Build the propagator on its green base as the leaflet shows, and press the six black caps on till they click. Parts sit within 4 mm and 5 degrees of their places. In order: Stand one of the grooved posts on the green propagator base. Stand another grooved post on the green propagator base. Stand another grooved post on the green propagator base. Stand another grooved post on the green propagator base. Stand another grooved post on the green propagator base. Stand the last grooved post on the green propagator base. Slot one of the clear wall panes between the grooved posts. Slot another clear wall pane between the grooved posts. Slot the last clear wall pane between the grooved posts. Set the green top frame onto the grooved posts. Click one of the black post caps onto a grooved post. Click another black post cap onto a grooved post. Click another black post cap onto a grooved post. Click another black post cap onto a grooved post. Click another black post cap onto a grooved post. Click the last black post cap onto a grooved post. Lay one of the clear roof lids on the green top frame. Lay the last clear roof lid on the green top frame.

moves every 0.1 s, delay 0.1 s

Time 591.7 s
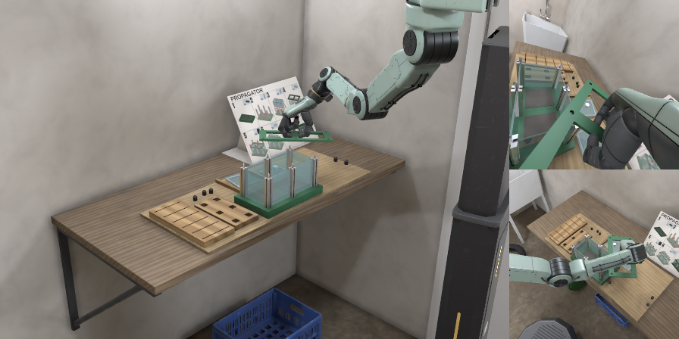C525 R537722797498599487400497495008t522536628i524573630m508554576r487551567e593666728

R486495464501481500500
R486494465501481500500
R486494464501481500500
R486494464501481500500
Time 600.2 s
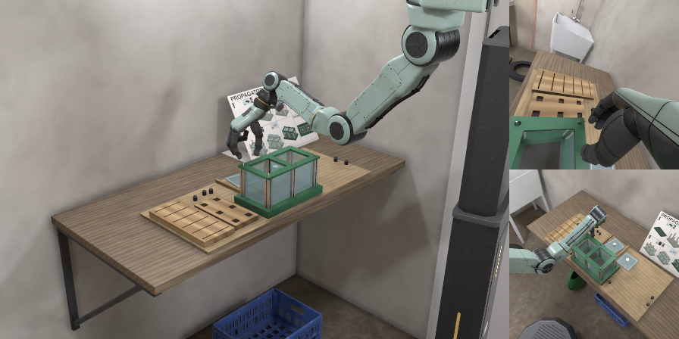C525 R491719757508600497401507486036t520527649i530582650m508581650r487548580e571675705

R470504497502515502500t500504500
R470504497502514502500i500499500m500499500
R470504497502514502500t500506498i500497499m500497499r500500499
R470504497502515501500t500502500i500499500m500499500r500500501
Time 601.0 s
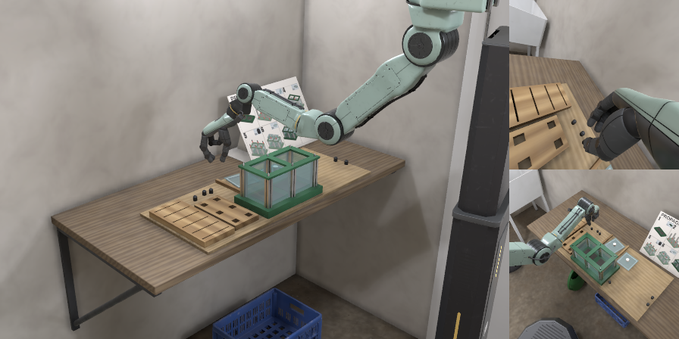C525 R466722755504600498404504528019t520538648i530576650m508576649r487548578e561672699

R471508497502515501500m500502501r500500502
R473511497502515501500
R479514498501513501500
R484516498501512502500
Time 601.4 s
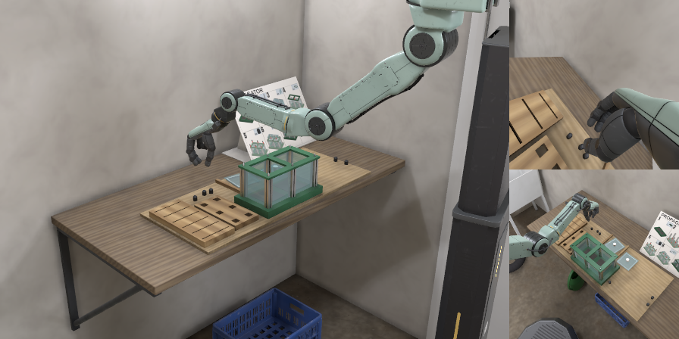C525 R453726754502600498413503548023t520535649i531577650m508577650r487548580e553667697

R490516499502510501500
R495514499502508501500
R497511500501506501500
R499509500
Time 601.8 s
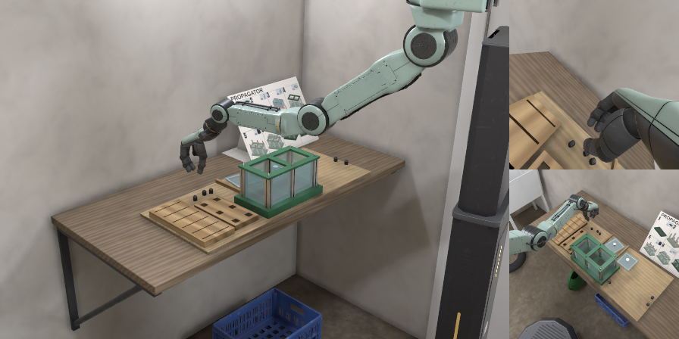C525 R448732754501600499421501561023t520535649i530577650m508577650r487548580e548663696

R500504500501501500500
hold
hold
hold
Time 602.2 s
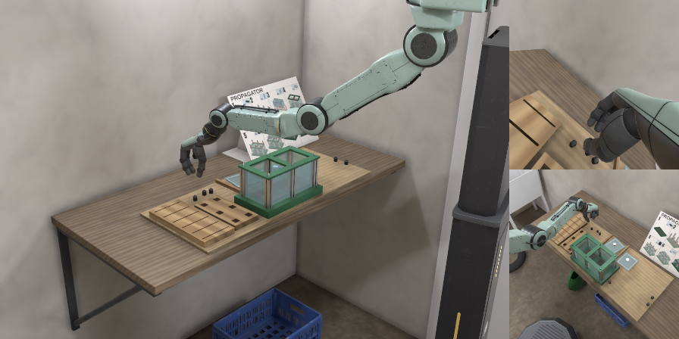C525 R448735754500600500423500564023t520535649i530577650m508577650r487548580e547663695

R500502500
R500508500e500508500
R500516500e500517500
R500524500e500521500
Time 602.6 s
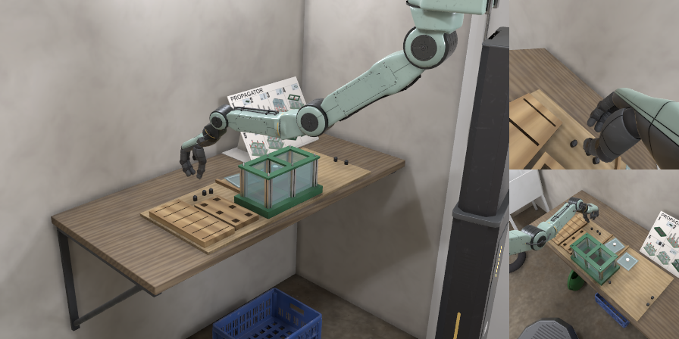C525 R448737753500600500423500564023t520535649i530577650m508577650r487548580e547664695

R499526500e499520501
R500523500e500521500
R500521500e501521500
R500519500e501521500
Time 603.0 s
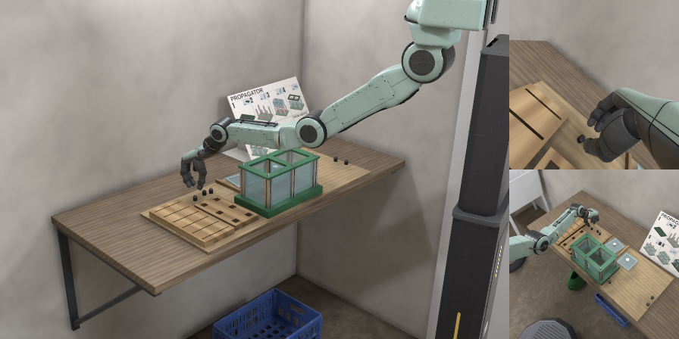C525 R448749753500600500423500564023t520535649i530577650m508577650r487548580e547675695

R500515500e502523499
R500507500e502515499
hold
hold
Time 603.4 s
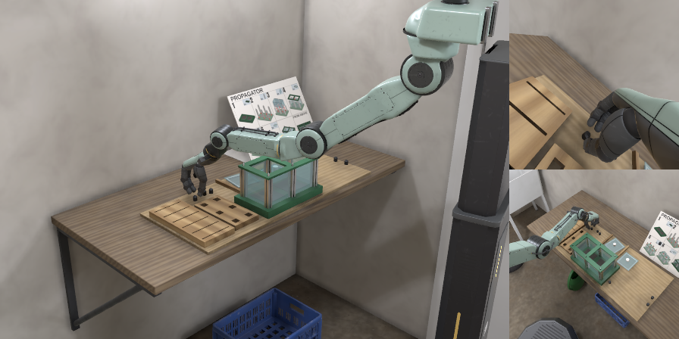C525 R448753754500600500423500564023t520535649i530577650m508577650r487548580e547681695

hold
hold
R500503500500501500500
R500505499
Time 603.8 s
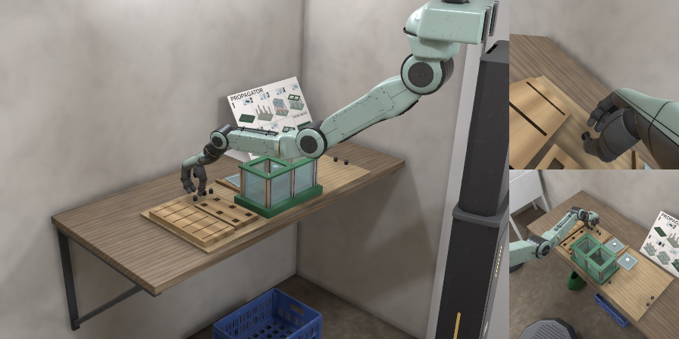C525 R448754753500600500423500564023t520535649i530577650m508577650r487548580e547681695

R500505499
R500506499
R500507500
R500508500t500502500m500498500
